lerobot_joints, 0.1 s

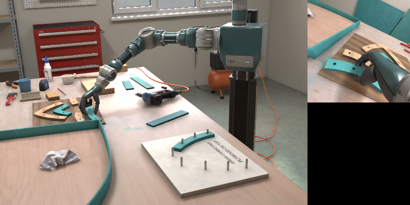R joints 97 98 -123 80 77 -22 47, 432 -651 31, 25 16 -95, 69 -72 6, 30, tips 15 27 124, 24 72 125, 6 73 125, -10 40 61, -21 40 55. Torso joints 642. Base. Camera 1893 429 684, -85 -42 -32, -43 90 -4
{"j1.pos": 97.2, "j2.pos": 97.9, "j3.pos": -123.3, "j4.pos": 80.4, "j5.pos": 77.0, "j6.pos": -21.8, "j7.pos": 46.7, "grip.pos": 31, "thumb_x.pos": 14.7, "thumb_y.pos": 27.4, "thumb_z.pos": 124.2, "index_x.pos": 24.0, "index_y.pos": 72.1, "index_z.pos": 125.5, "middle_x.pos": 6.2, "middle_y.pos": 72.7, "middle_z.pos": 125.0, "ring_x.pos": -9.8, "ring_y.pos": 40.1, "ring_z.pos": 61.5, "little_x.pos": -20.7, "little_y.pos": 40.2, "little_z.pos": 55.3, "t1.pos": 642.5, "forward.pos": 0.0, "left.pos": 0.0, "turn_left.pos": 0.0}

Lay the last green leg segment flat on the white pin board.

{"j1.pos": 98.5, "j2.pos": 100.4, "j3.pos": -117.3, "j4.pos": 83.8, "j5.pos": 75.8, "j6.pos": -28.7, "j7.pos": 45.2, "grip.pos": 13, "thumb_x.pos": 17.4, "thumb_y.pos": 53.3, "thumb_z.pos": 115.2, "index_x.pos": 22.5, "index_y.pos": 57.7, "index_z.pos": 122.4, "middle_x.pos": 6.1, "middle_y.pos": 58.6, "middle_z.pos": 120.7, "ring_x.pos": -9.8, "ring_y.pos": 40.1, "ring_z.pos": 59.8, "little_x.pos": -20.7, "little_y.pos": 40.2, "little_z.pos": 53.4, "t1.pos": 642.5, "forward.pos": 0.0, "left.pos": 0.0, "turn_left.pos": 0.0}
